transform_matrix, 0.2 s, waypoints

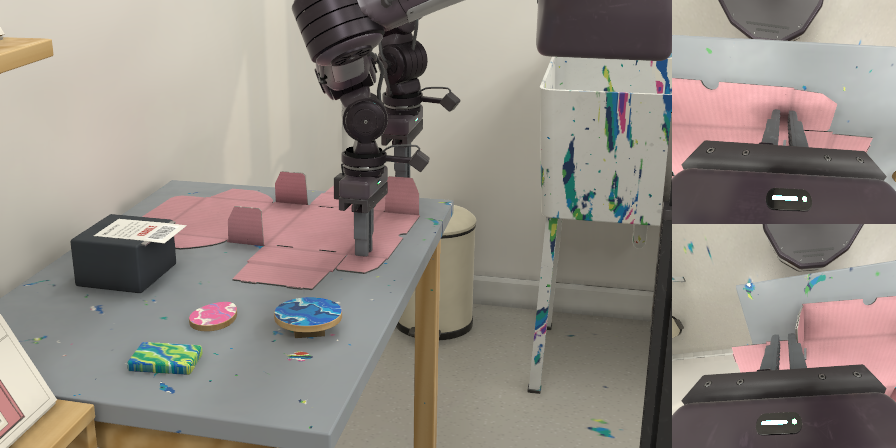R 388 -151 60, 0 -3 -100, -2 100 -3, 11. L 385 83 15, 0 3 -100, -2 100 3, 11. Base. Camera -66 1453 576, 32 -88 -34, -94 -34 -2
right matrix: -1.000 -0.018 0.000 0.388 -0.018 0.999 -0.034 -0.151 0.001 -0.034 -0.999 0.060; gripper: 0.011
left matrix: -1.000 -0.019 0.001 0.385 -0.019 0.999 0.034 0.083 -0.001 0.034 -0.999 0.015; gripper: 0.011
base: 0.000 0.000 0.000

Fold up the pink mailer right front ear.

right matrix: -1.000 -0.017 -0.001 0.388 -0.017 0.999 -0.034 -0.123 0.001 -0.034 -0.999 0.057; gripper: 0.012
left matrix: -1.000 -0.021 -0.001 0.385 -0.022 0.999 0.036 0.083 0.000 0.036 -0.999 0.010; gripper: 0.012
